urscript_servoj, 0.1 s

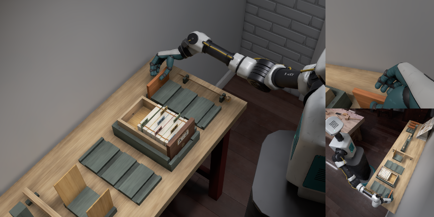R joints 36 33 58 74 -57 0, 628 -387 953, 23 70 -68, 97 -24 8, 27, tips 15 26 124, 21 68 125, 4 68 125, -13 68 122, -28 70 109. Torso joints 416. Base. Camera 162 649 2123, 25 -58 -78, -94 -34 -6
servoj([0.6337, 0.5728, 1.0062, 1.2843, -1.0003, -0.0005])
rq_move(184)
set_thumb([0.015, 0.026, 0.124])
set_index([0.021, 0.068, 0.125])
set_middle([0.004, 0.068, 0.125])
set_ring([-0.013, 0.068, 0.122])
set_little([-0.028, 0.070, 0.109])
set_torso([0.416])
set_base([0.000, 0.000, 0.0000])

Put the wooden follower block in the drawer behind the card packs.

servoj([0.6362, 0.5655, 0.9779, 1.2898, -0.9890, -0.0292])
rq_move(185)
set_little([-0.027, 0.069, 0.109])
